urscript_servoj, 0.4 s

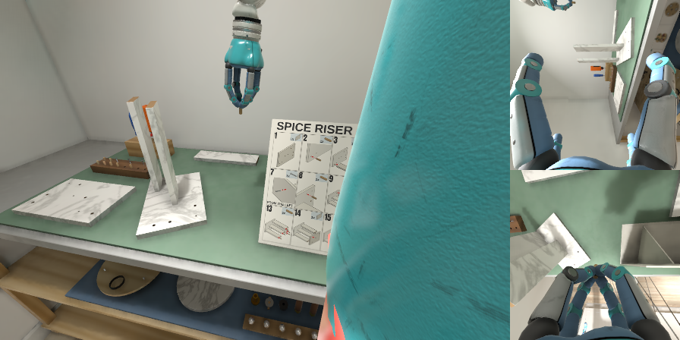R joints 62 99 -68 110 -81 71 56, 401 -477 308, 12 4 -99, -85 52 -9, 2, tips 0 -7 123, 8 0 123, 0 8 123, -7 0 123. L joints 39 49 -84 102 70 30 25, 413 70 183, 49 -87 1, -60 -35 -72, 126, tips 0 86 115, 86 0 115, 0 -86 115, -86 0 115. Torso joints 619. Base. Head -59 30. Camera 122 -78 398, 44 -74 -50, -86 -51 0
servoj([1.0801, 1.7304, -1.1876, 1.9121, -1.4152, 1.2336, 0.9860]) # right
rq_move(252) # right
set_thumb([0.000, -0.007, 0.123]) # right
set_index([0.008, 0.000, 0.123]) # right
set_middle([0.000, 0.008, 0.123]) # right
set_ring([-0.007, 0.000, 0.123]) # right
servoj([0.6721, 0.8623, -1.4741, 1.7882, 1.2175, 0.5292, 0.4334]) # left
rq_move(0) # left
set_thumb([0.000, 0.086, 0.115]) # left
set_index([0.086, 0.000, 0.115]) # left
set_middle([0.000, -0.086, 0.115]) # left
set_ring([-0.086, 0.000, 0.115]) # left
set_torso([0.619])
set_base([0.000, 0.000, 0.0000])
set_head([-1.0315, 0.5222])

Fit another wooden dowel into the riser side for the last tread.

servoj([1.0125, 1.4518, -1.2638, 1.8146, -1.6424, 1.1293, 1.2315]) # right
rq_move(255) # right
set_thumb([0.000, 0.009, 0.112]) # right
set_index([-0.016, 0.003, 0.106]) # right
set_middle([0.001, -0.018, 0.103]) # right
set_ring([0.017, 0.003, 0.106]) # right
servoj([0.6722, 0.8615, -1.4755, 1.7862, 1.2155, 0.5311, 0.4352]) # left
set_middle([0.000, -0.087, 0.115]) # left
set_ring([-0.086, 0.000, 0.114]) # left
